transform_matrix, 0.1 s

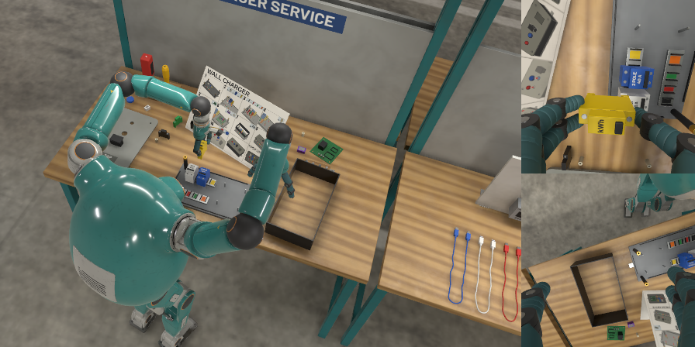R 283 -338 419, 0 0 -100, 0 100 0, 126, tips 0 -75 146, 12 74 147, -12 74 147. L 423 50 160, 1 0 -100, -96 -27 0, 50, tips 0 33 145, 12 -34 146, -12 -34 146. Base. Camera -547 -723 1737, 52 27 -81, 55 -83 8
right matrix: -1.000 -0.001 0.002 0.283 -0.001 1.000 -0.002 -0.338 -0.002 -0.002 -1.000 0.419; gripper: 0.126; thumb: 0.000 -0.075 0.146; index: 0.012 0.074 0.147; middle: -0.012 0.074 0.147
left matrix: 0.266 -0.964 0.006 0.423 -0.964 -0.266 -0.003 0.050 0.005 -0.004 -1.000 0.160; gripper: 0.050; thumb: 0.000 0.033 0.145; index: 0.012 -0.034 0.146; middle: -0.012 -0.034 0.146
base: 0.000 0.000 0.000

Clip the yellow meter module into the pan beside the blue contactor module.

right matrix: -1.000 -0.001 0.002 0.283 -0.001 1.000 -0.001 -0.338 -0.002 -0.001 -1.000 0.419
left matrix: 0.265 -0.964 0.005 0.402 -0.964 -0.265 -0.007 0.005 0.008 -0.003 -1.000 0.148; gripper: 0.035; thumb: 0.000 -0.012 0.122; index: 0.012 0.004 0.132; middle: -0.012 0.004 0.132
